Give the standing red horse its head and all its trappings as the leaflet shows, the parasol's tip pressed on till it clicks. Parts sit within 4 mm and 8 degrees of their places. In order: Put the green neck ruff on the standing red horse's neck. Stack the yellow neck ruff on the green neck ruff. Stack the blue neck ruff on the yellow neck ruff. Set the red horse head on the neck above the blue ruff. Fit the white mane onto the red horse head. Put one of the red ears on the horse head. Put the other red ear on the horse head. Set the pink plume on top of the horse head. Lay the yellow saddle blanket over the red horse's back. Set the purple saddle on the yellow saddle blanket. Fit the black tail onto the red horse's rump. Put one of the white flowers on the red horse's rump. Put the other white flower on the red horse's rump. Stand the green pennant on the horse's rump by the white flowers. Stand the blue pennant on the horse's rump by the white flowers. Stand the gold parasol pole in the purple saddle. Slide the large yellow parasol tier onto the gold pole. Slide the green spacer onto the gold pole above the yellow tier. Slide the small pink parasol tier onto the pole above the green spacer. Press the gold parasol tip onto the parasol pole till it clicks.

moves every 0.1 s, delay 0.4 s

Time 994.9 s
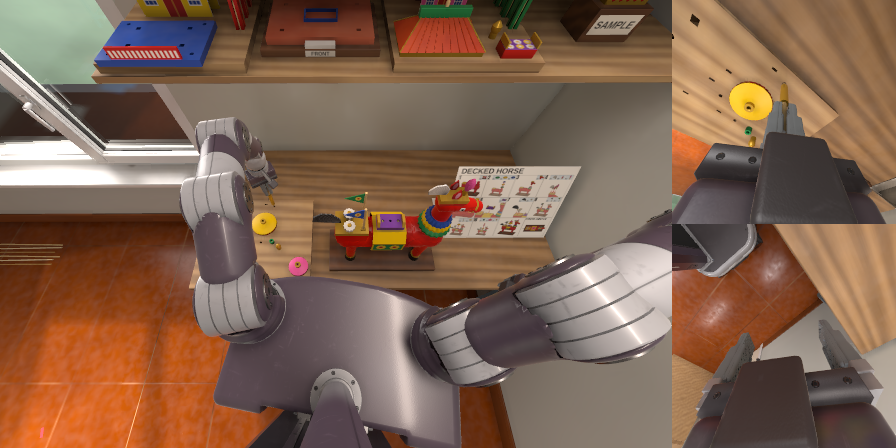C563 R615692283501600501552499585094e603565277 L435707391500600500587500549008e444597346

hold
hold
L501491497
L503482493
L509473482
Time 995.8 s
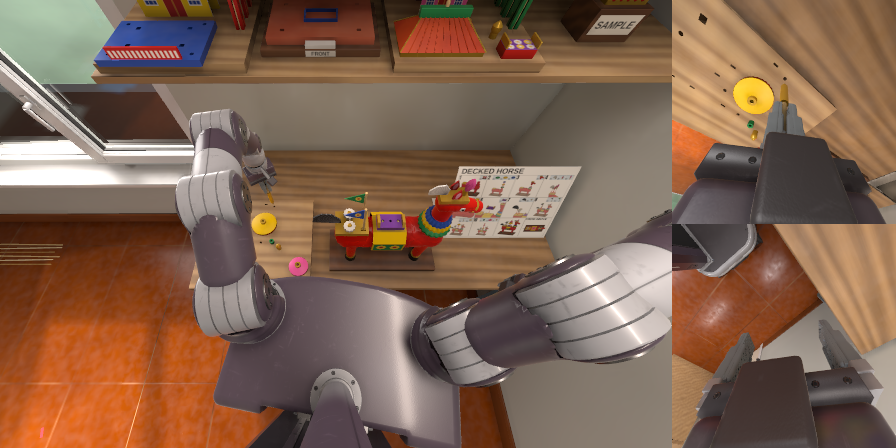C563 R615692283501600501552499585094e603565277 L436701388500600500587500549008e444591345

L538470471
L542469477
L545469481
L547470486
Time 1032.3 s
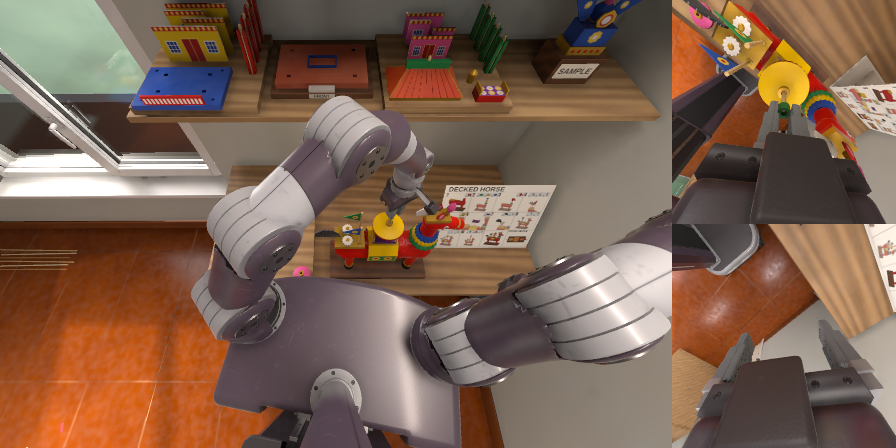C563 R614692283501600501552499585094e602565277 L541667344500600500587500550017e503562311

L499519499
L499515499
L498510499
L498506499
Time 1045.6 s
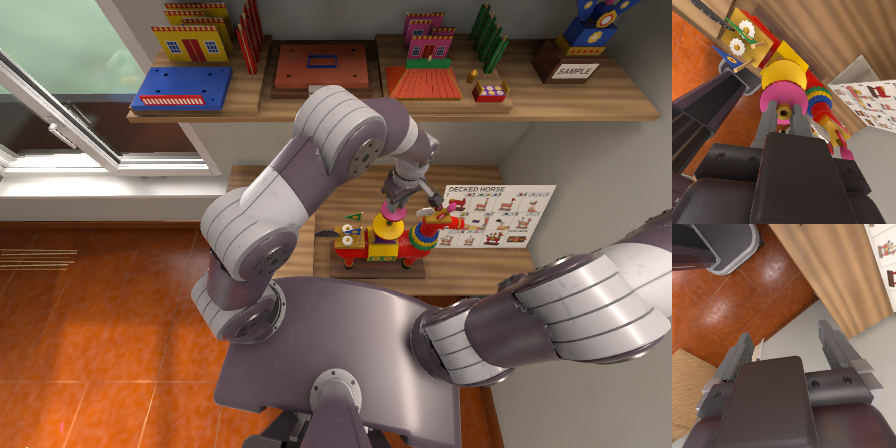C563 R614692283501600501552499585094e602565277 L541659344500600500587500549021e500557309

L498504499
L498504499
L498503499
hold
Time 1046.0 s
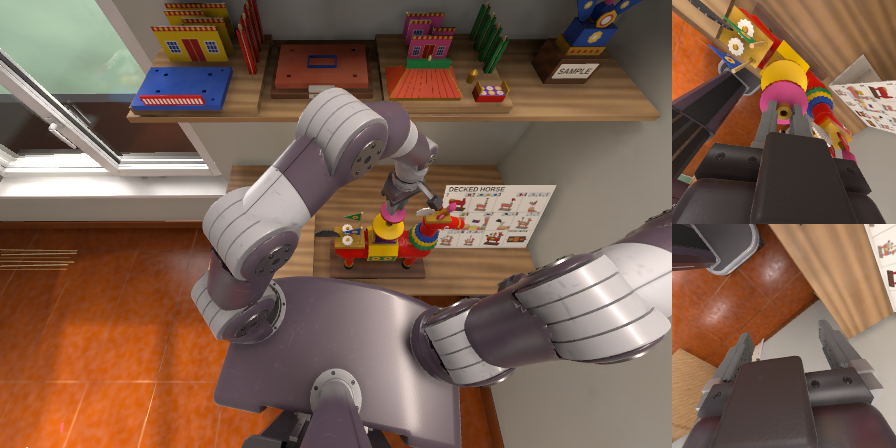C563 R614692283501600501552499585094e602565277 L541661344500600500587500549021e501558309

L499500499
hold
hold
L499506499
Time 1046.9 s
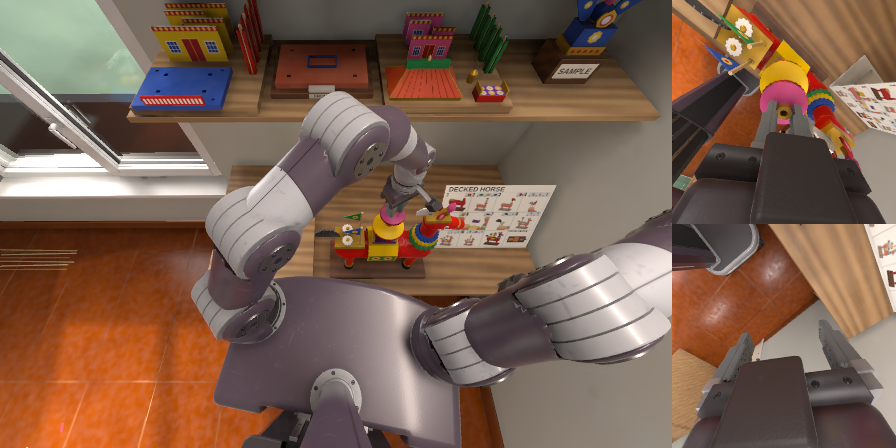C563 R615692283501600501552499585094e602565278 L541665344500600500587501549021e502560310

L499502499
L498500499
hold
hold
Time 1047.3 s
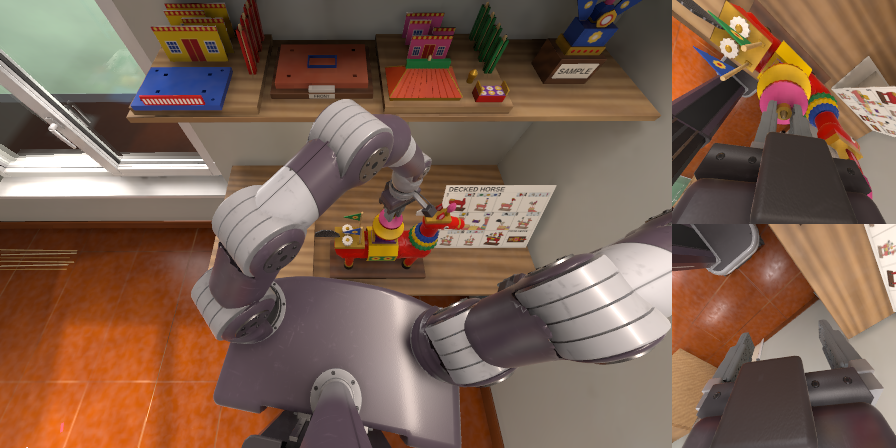C563 R614692283501600501552499585094e602565277 L541671344500600500587501549021e504564312

L499499499501500500510
hold
hold
hold
hold
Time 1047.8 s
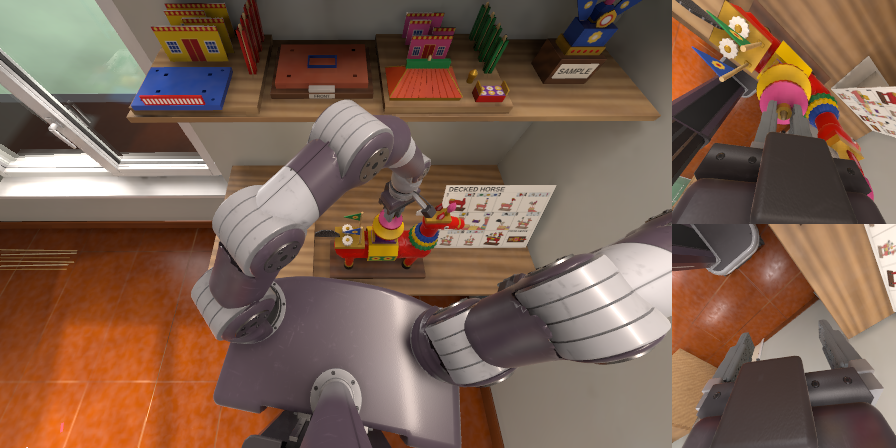C563 R614692283501600501552499585094e602565277 L541671344500600500587500549021e504564312

hold
L498491499
L497482499
L492474499
L484472499
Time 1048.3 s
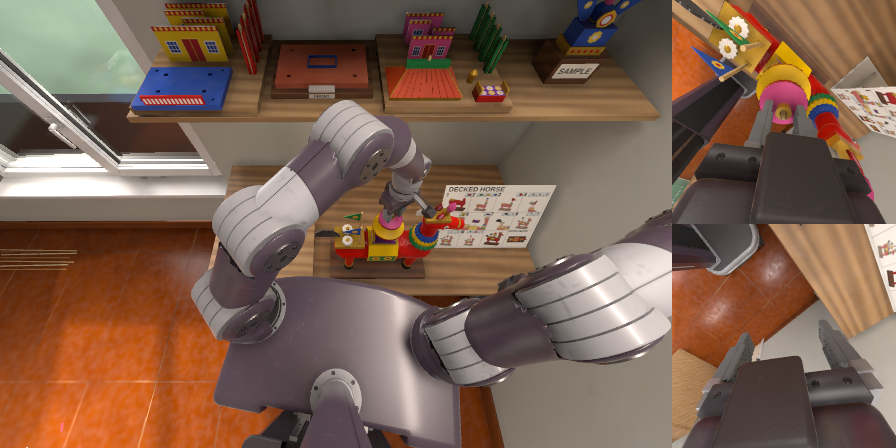C563 R614692283501600501552499585094e602565277 L541671344500600501587500549031e504564312

L471480499
L459492499
L450504499
L447513499
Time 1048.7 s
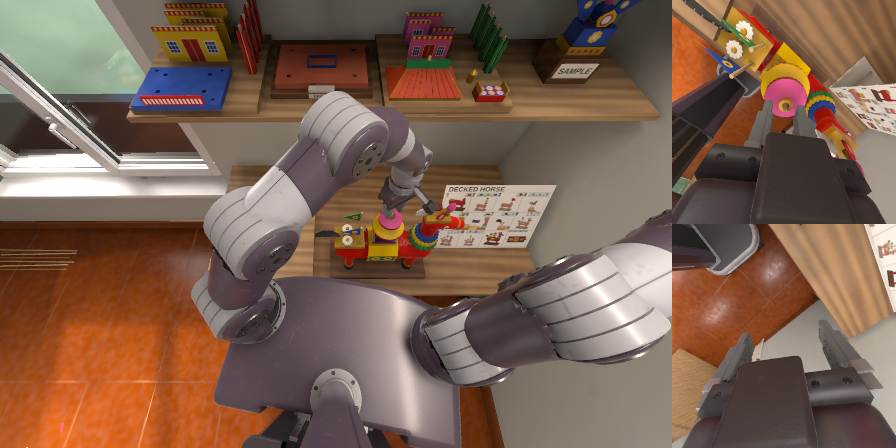C563 R614692283501600501552499585094e602566277 L539664344500600501587500549031e501560310

L447516499
L447517499
L446518499
L446520498
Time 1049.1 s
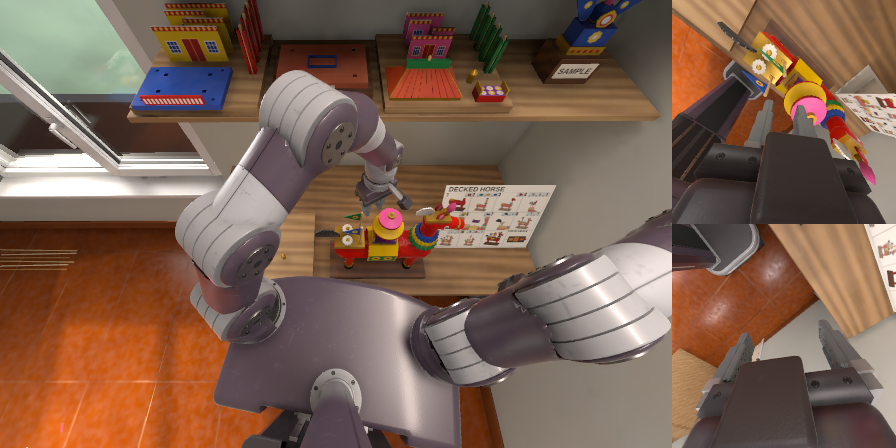C563 R615692283501600501552499585094e602565278 L522662344500600501587499549031e492553309

L448522498
L450525499
L450528499
L452530499
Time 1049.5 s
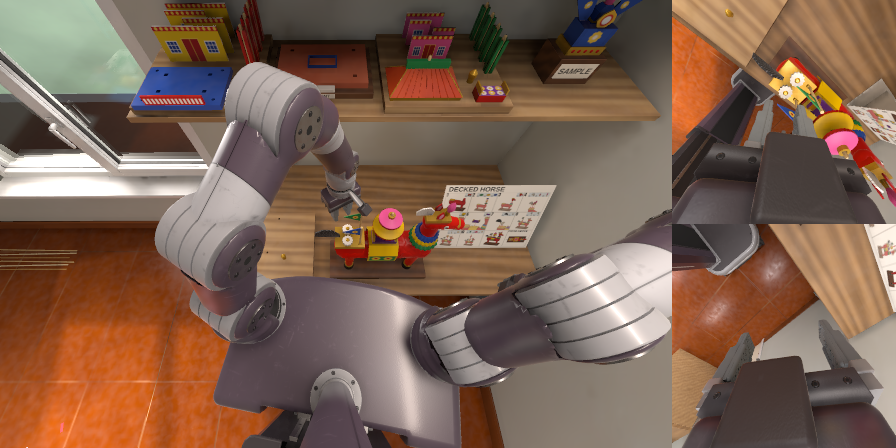C563 R615692283501600501552499585094e602566277 L500669344501600500587499549031e482552312

L455534499
L460538499
L466543499
L471548499
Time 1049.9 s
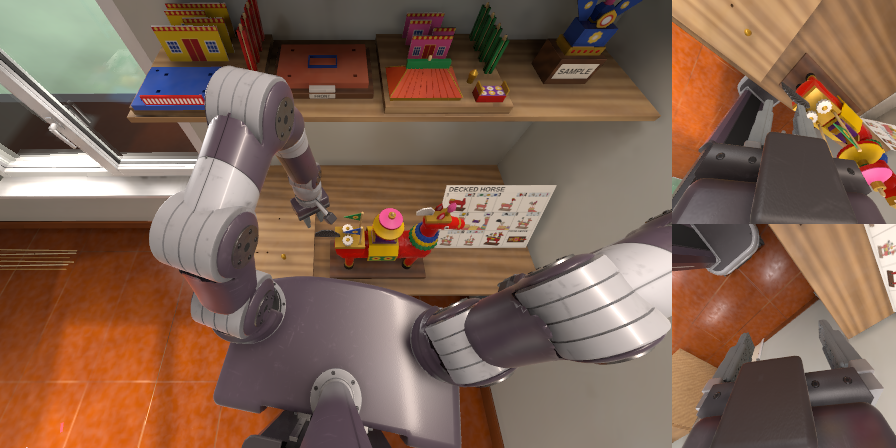C563 R615692283501600501552499585094e602566277 L480680344501600500587499549031e473556319

L475550499
L476550498
L477550498
L477550498501500500500
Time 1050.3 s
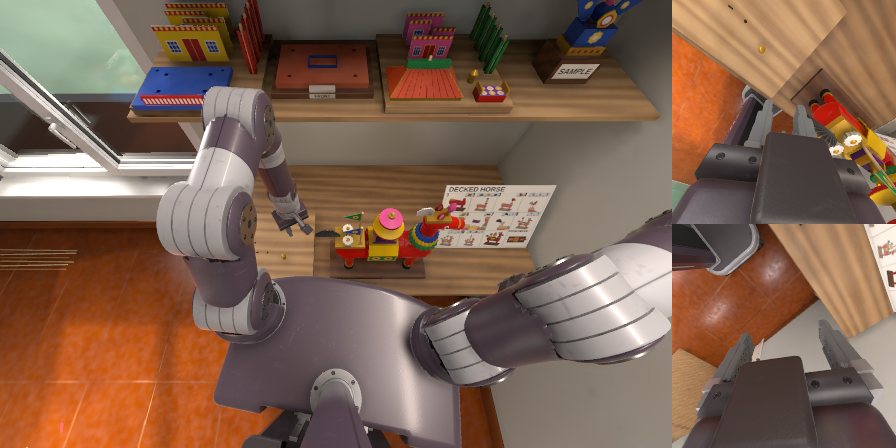C563 R615692283501600501552499585094e603566277 L465697344501600500587500549031e464569329

L477549499
L477550499
L479549498
L483546498
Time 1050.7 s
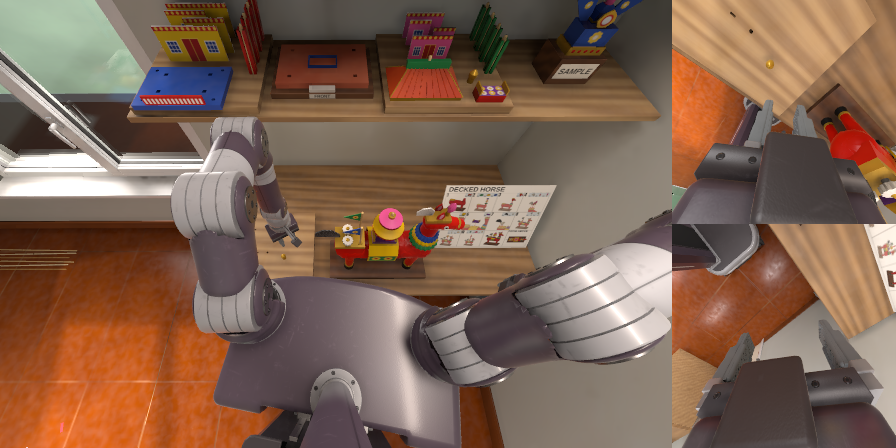C563 R615692283501600501552499585094e602566277 L455719343500600499587500549031e456589338

L489535499
L495523499
L498512499
hold
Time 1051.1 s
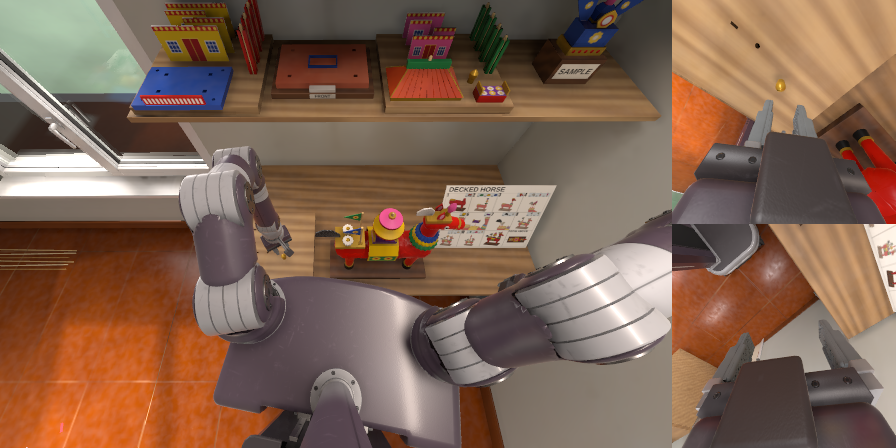C563 R615692283501600501552499585094e603566277 L446740343500600500587500549031e448610340

hold
hold
hold
hold
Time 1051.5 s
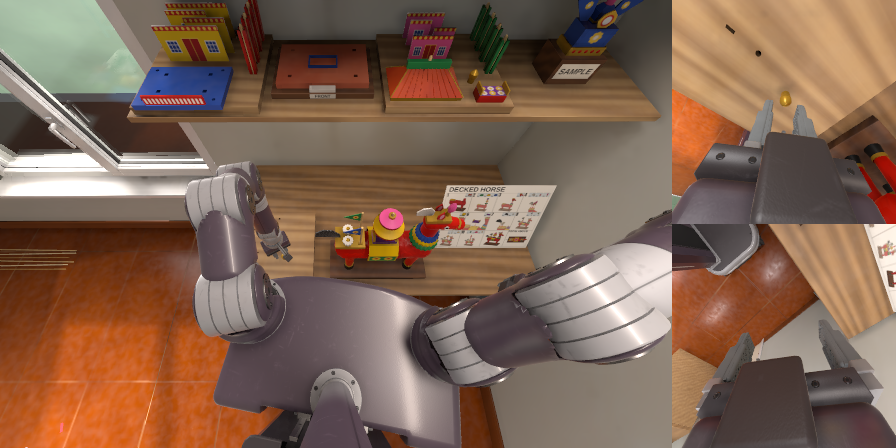C563 R615692283501600501552499585094e603566277 L444748343500600500587500549031e445621339

L501500500
hold
hold
hold
hold
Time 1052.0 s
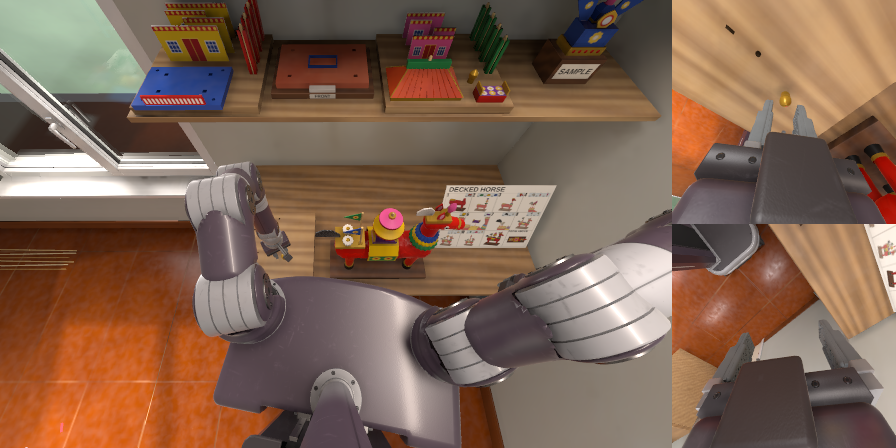C563 R615692283501600501552499585094e603566277 L444748343500600500587500549031e445621339

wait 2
L500506499
L501513499
L501518499
L500521499
L499518499
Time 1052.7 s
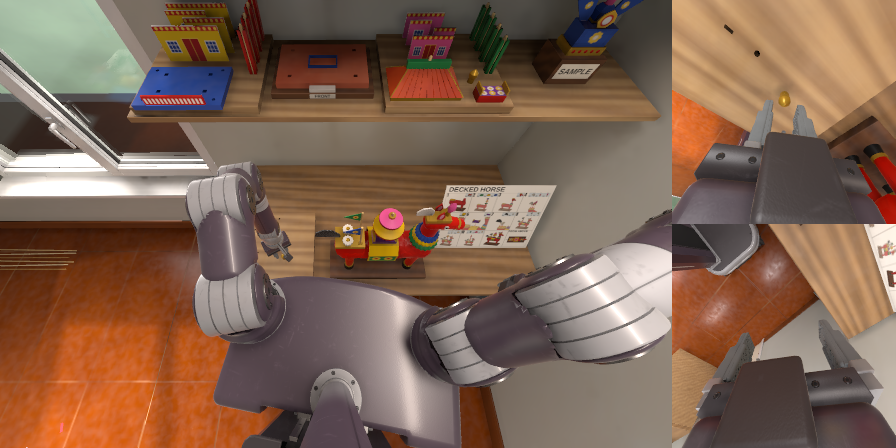C563 R615692283501600501552499585094e603566277 L445749343500600500587500549031e445621339

L499512498500499500500
L500505499e500505502
Le500501503
hold
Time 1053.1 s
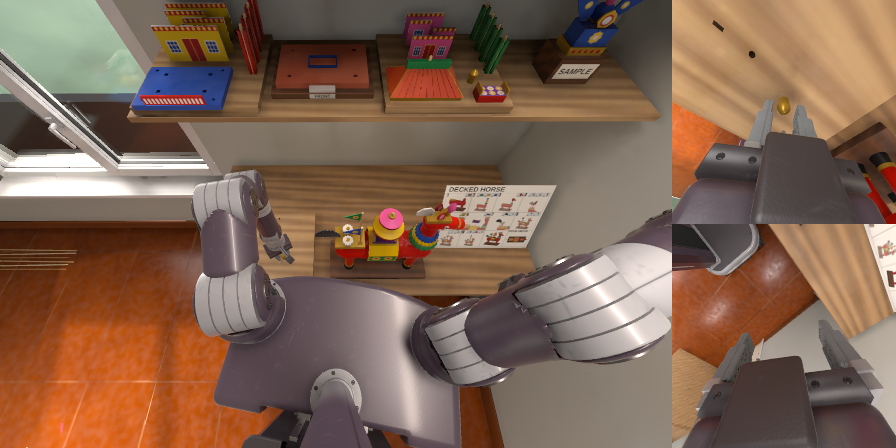C563 R615692283501600501552499585094e603566277 L445756343500600500587500549031e446629338

hold
L499499499500501500469
hold
L500499499500500500500
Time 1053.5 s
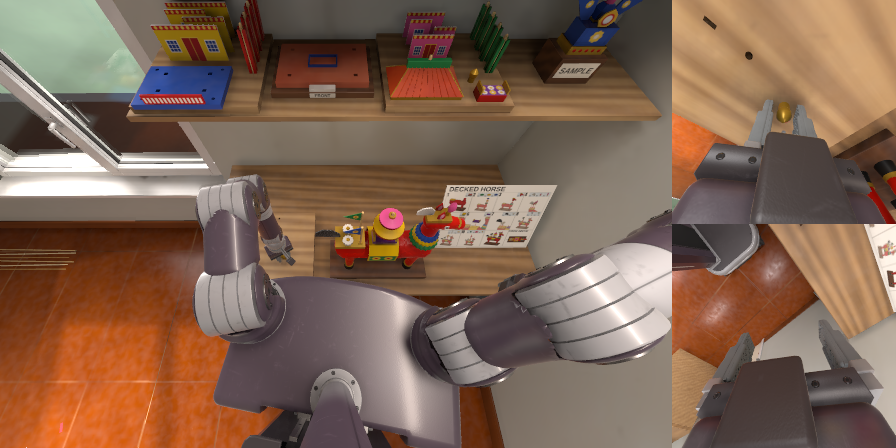C563 R615691283501600501552499585094e603565277 L445759343500600500587500550031e446632338

hold
hold
L499497500
L499494500
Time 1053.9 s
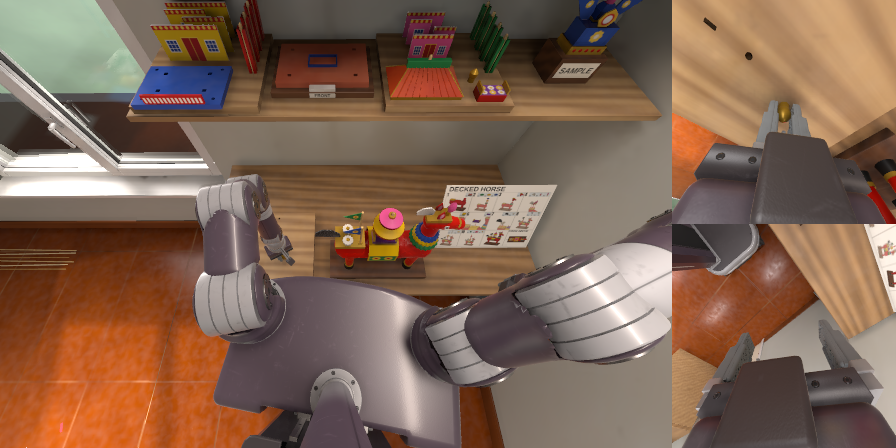C563 R615691283501600501552499585094e603565277 L445759343500600500587500549019e446632338

L499492499
L500493498
hold
L500498499
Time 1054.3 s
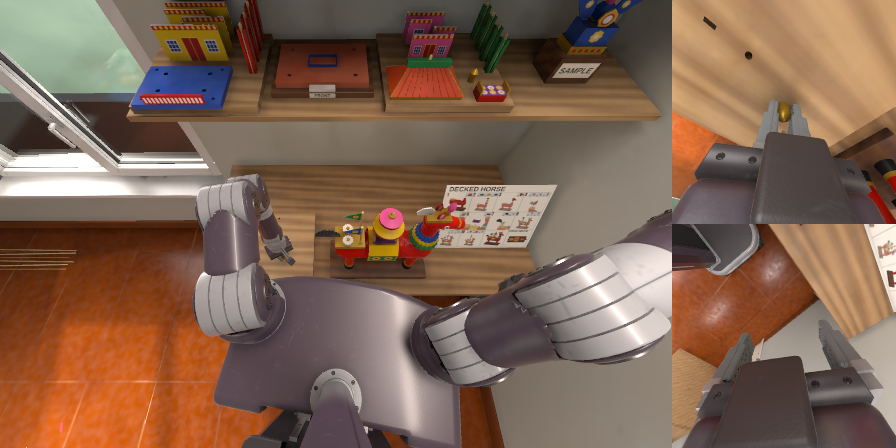C563 R615691283501600501552499585094e603565277 L445758343500600500587500549019e446631338

hold
hold
L500492499
L501482499
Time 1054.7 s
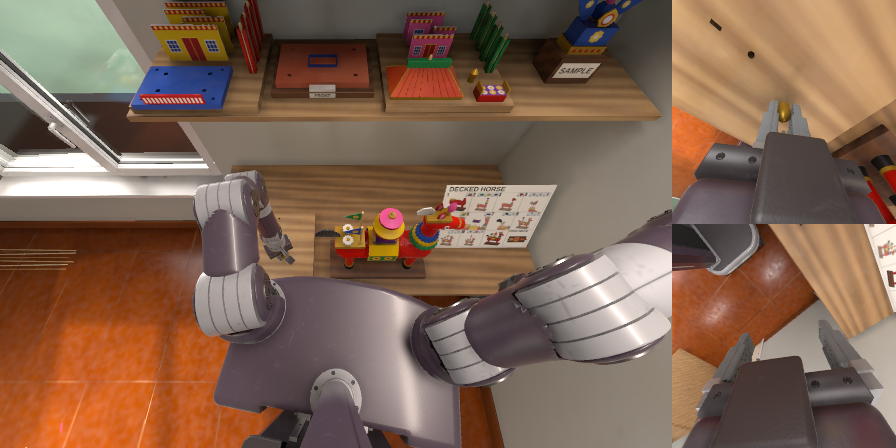C563 R615691283501600501552499585094e603565277 L445756343500600500587500549019e446629339

L506469500
L512459500
L517453499
L520450499
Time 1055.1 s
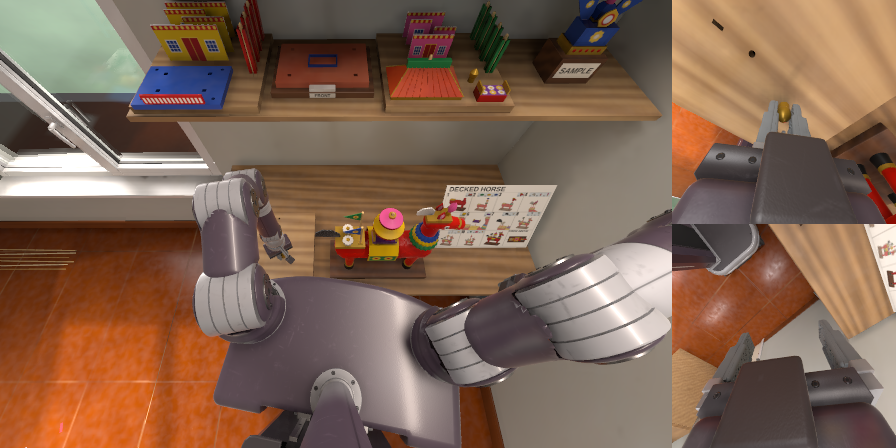C563 R615691283501600501552499585094e603565277 L445754343500600500587500549019e446628339

L521450500
L520450499
Re499500500 L520449500e519451494
L520450500
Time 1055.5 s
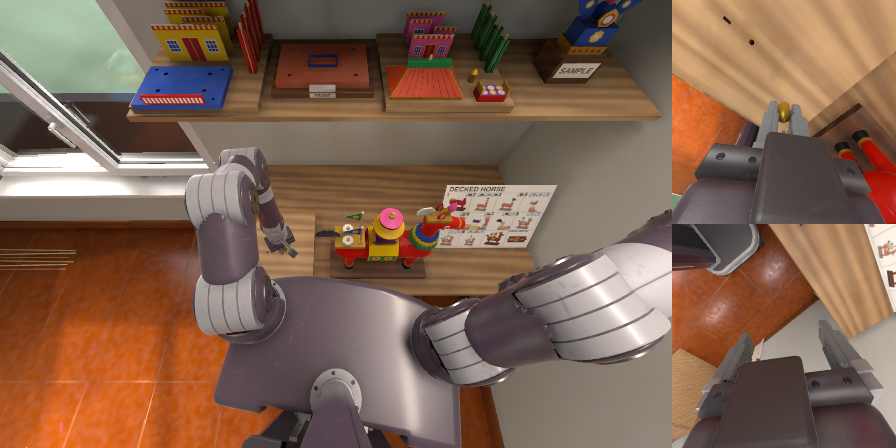C563 R615691283501600501552499585094e603565277 L451736343499600501587500549019e450611341

L520450500
L520451500
L522450500
L524452500
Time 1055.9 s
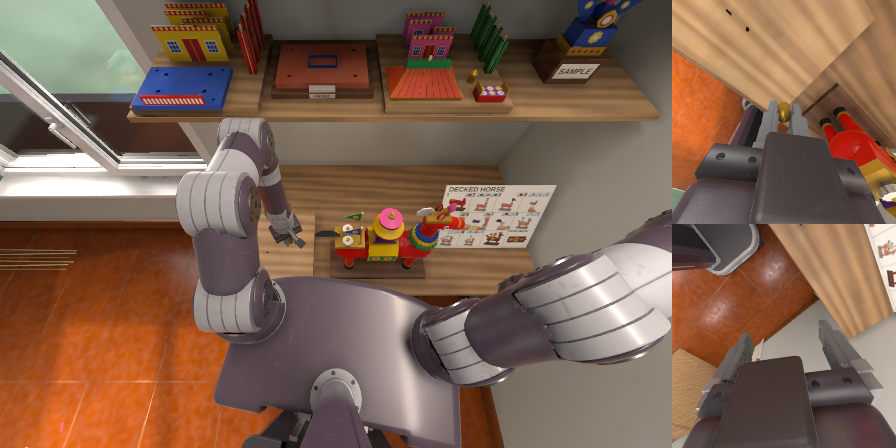C563 R615692283501600501552499585094e602566277 L459715343499600501587500549019e459591339

L531455500
L538461499
L543467499
L546470500
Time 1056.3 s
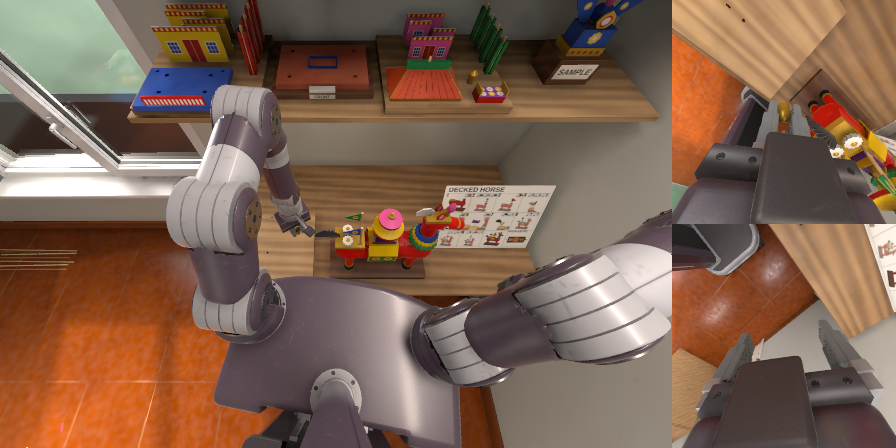C563 R615692283501600501552499585094e602566277 L468694343500600501587500549019e466571332

L547473500
L547474500499500498500
L549475500
L549477500
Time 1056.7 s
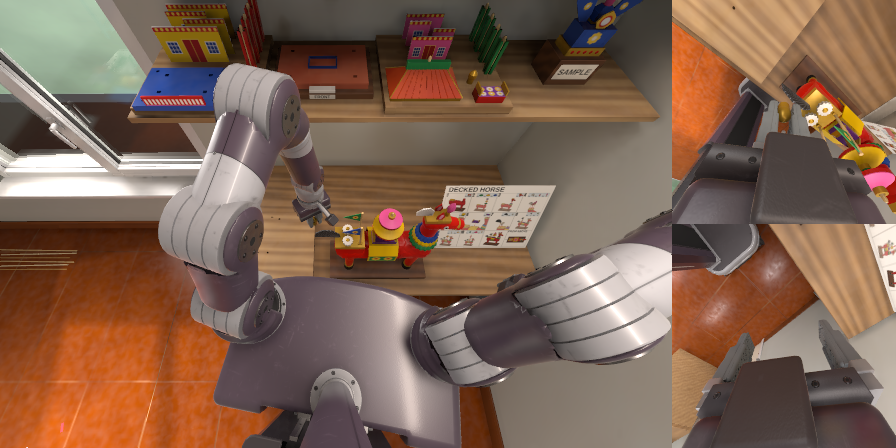C563 R615692283501600501552499585094e602566277 L482680344499600501587501549019e475557321

L550479500
L552481500
L552483500
L550484500
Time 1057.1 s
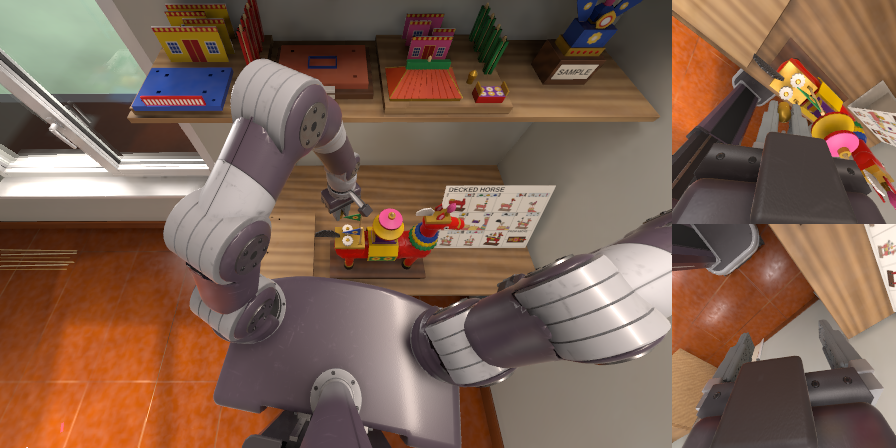C563 R615692283501600501552499585094e602566277 L505668344499600500587501549019e484552313

L544489500
L537496500
L523505500
L511510500
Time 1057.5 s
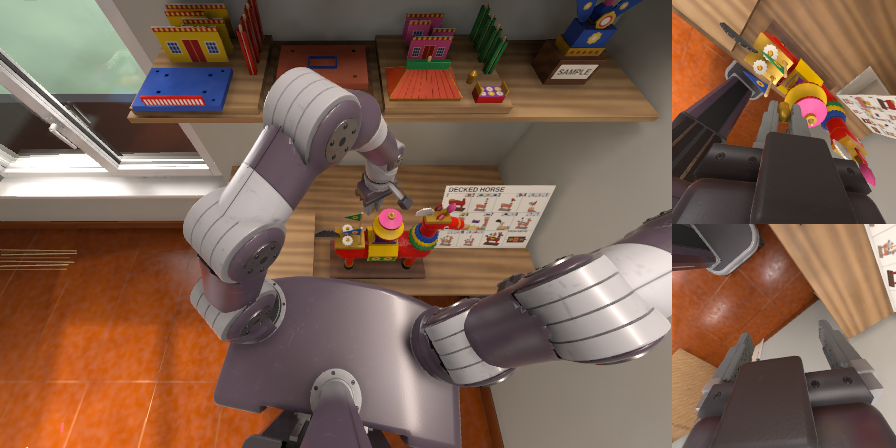C563 R615692283501600501552499585094e602566277 L527661344499600500587501549019e493552310

L503508499
hold
hold
hold
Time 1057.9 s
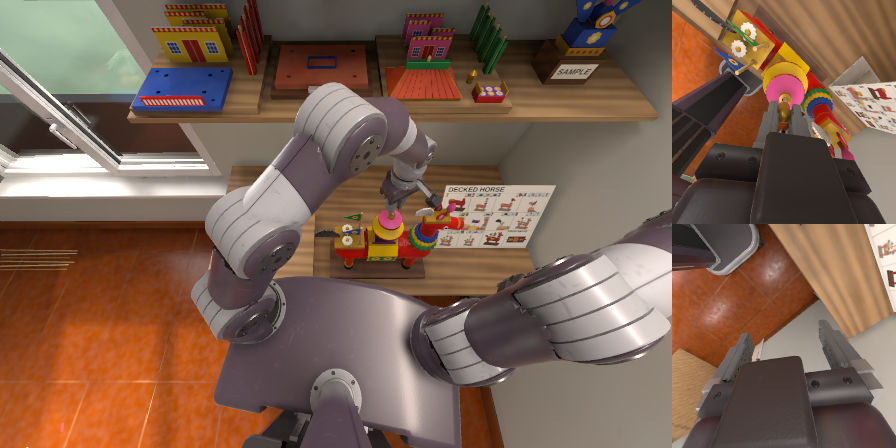C563 R614692283501600501552499585094e602566277 L540661345499600500587501549019e500557310

hold
hold
hold
L498499499
hold
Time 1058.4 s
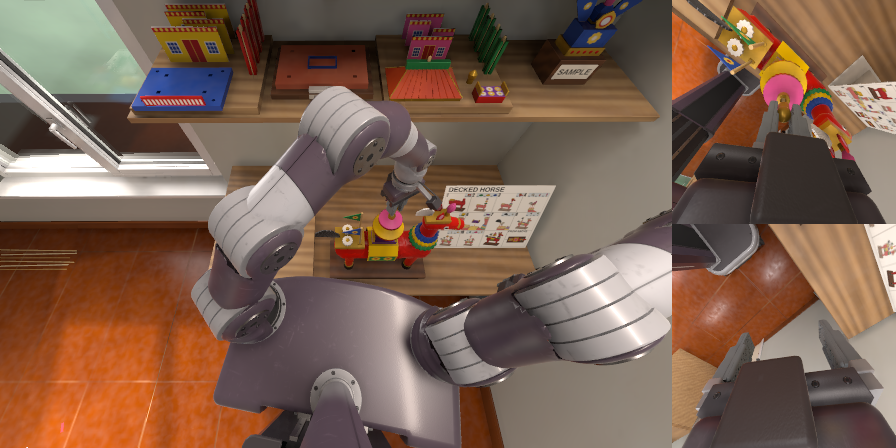C563 R614692283501600501552499585094e602566277 L541662344500600500587500549019e502558310

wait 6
L498501499
L499503498
L499504498
L499504499
L498504499
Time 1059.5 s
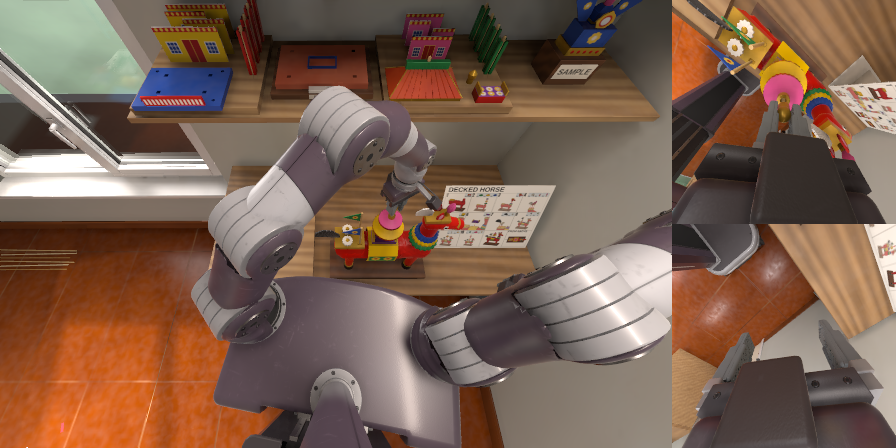C563 R614692283501600501552499585094e602566277 L541662344500600500587500549019e502558310

L498504499
L498504499
L499503499
hold
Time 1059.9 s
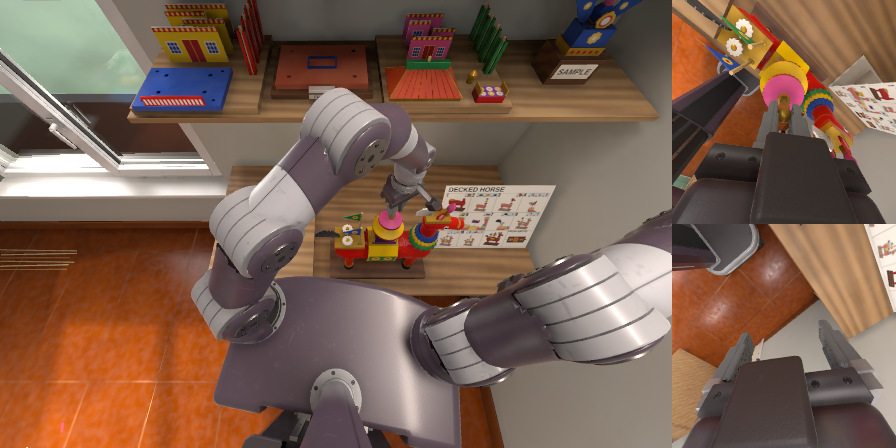C563 R614692283501600501552499585094e602566277 L541664344500600500587500549019e502559311

hold
hold
L498502499
L498504499
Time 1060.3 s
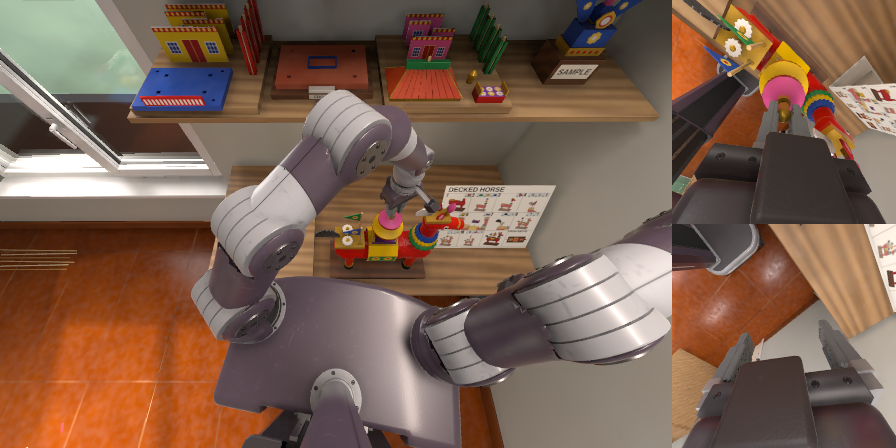C563 R614692283501600501552499585094e602566277 L541665344500600500587500549019e503560311

L498505499
L498506499
L498507499
L498507499
L498506499
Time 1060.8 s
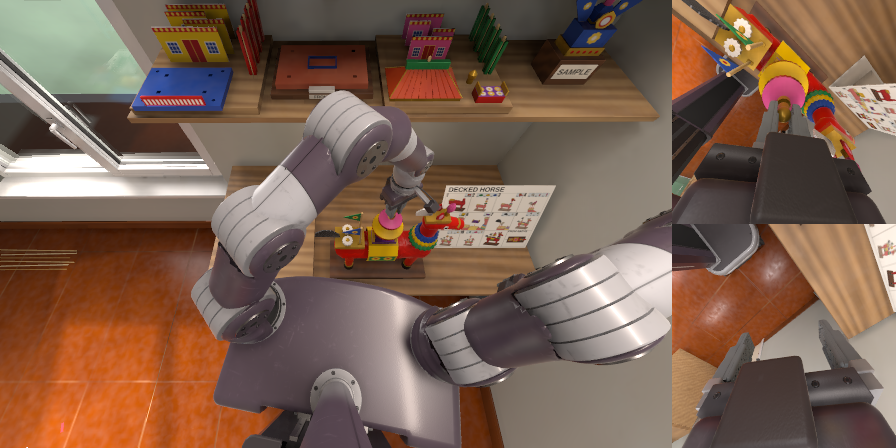C563 R615692283501600501552499585094e602566278 L541666344500600500587500549019e503560311

hold
hold
L498501498
L498499498
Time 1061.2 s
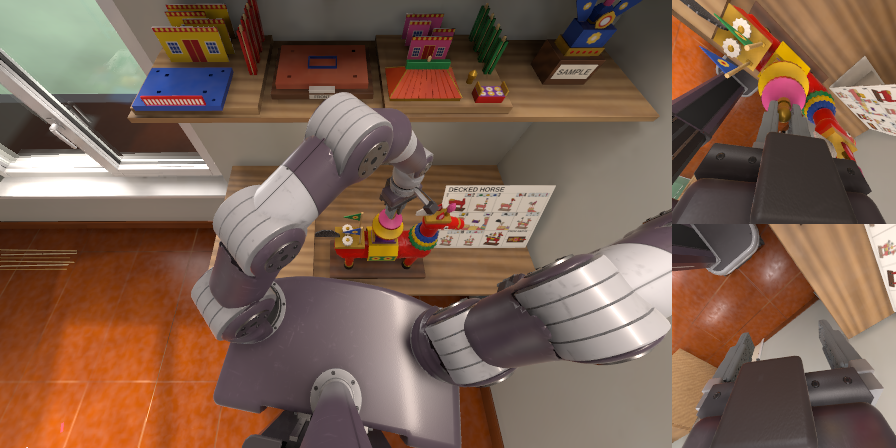C563 R615692283501600501552499585094e602566278 L541667345500600500587500549019e503561312

L498496499
L499494499
L499495499
hold
hold
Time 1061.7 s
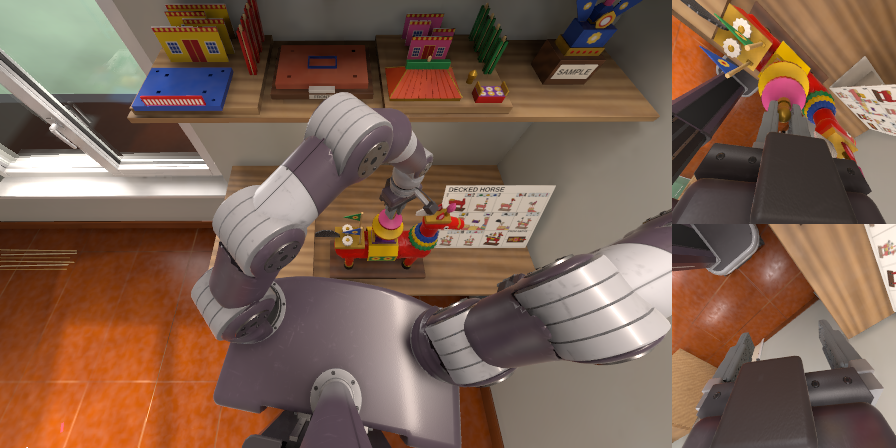C563 R615692283501600501552499585094e602566278 L541667344500600500587500549019e503561312

hold
hold
hold
hold
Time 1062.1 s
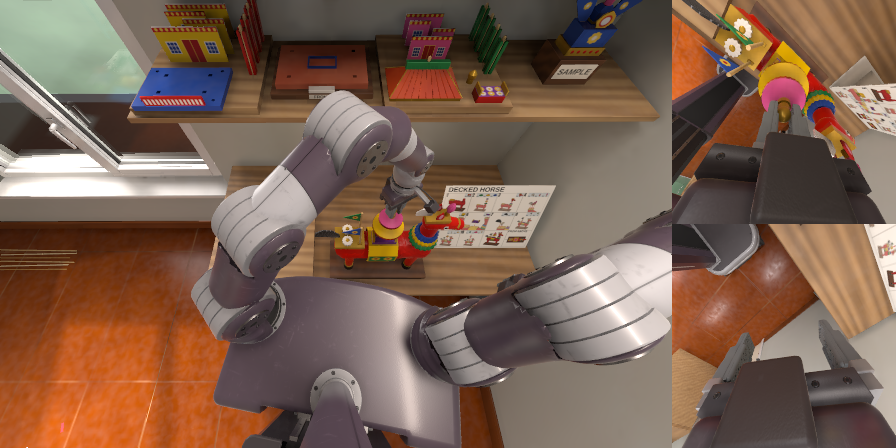C563 R614692283501600501552499585094e602566277 L541666344500600500587500549019e503560311

L498500499
L498502499
L499503499
L499502499
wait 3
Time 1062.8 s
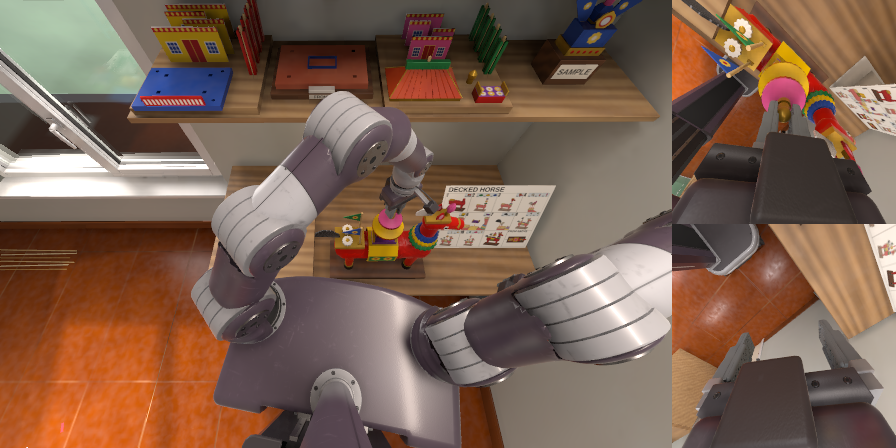C563 R614692283501600501552499585094e602566277 L541667344500600500587500549019e503561311

L499499499500500500510
hold
hold
hold
hold
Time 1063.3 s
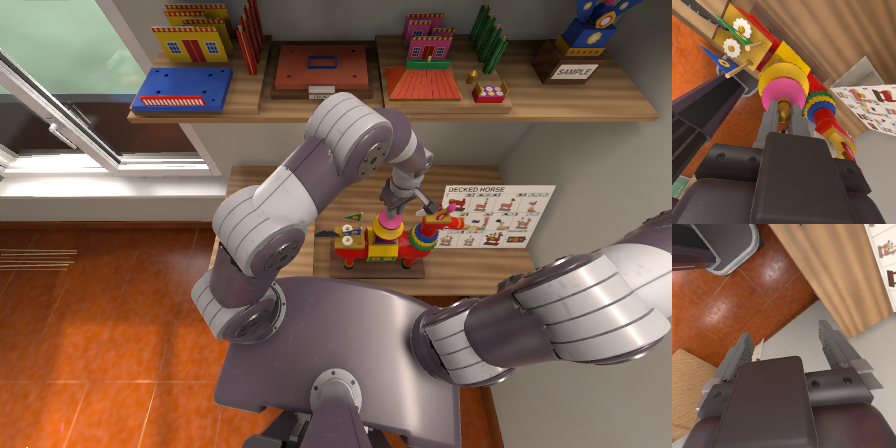C563 R614692283501600501552499585094e602566277 L541667344500600500587500549019e503561311

hold
L498492499
L498482499
L495471498
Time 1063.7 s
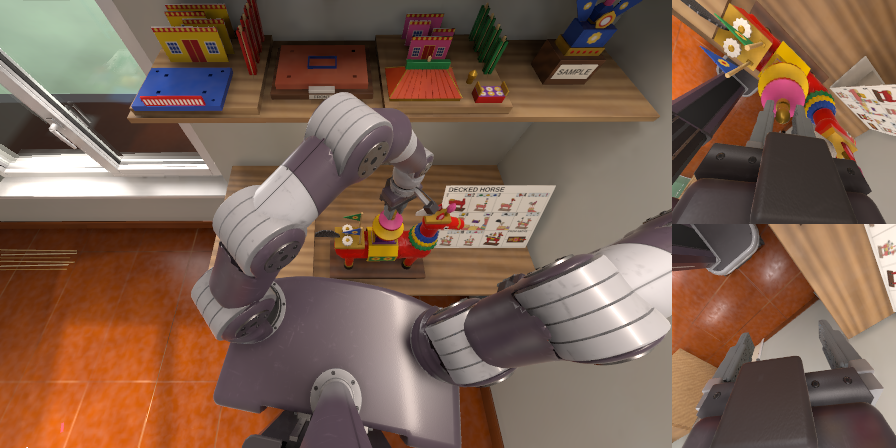C563 R614692283501600501552499585094e602566277 L541667344500600500587500549029e503561311

L490467498500500500531
L478474499
L465486499
L454497499
